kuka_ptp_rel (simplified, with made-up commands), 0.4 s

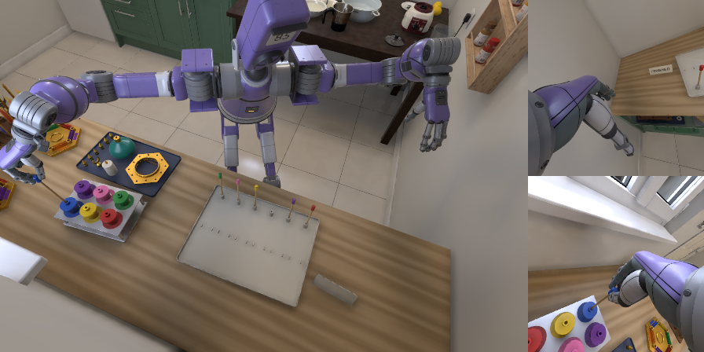R joints 128 94 -67 90 54 -101 58, 386 -652 272, 1 0 -100, 26 -96 0, 4, tips 15 36 124, 23 57 126, 6 52 126, -10 40 63. L joints 131 89 -51 105 92 -99 16, 413 440 354, 0 0 -100, -100 0 0, 96, tips 15 12 123, 21 -106 124, 4 -106 125, -13 -107 122. Torso joints 316. Base. Camera 904 -128 944, -55 13 -83, 15 99 5

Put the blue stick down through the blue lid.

R: PTP_REL {A1 -4.80, A2 4.36, A3 -4.84, A4 4.50, A5 2.45, A6 7.61, A7 6.02}
R: GRIP(0.0)
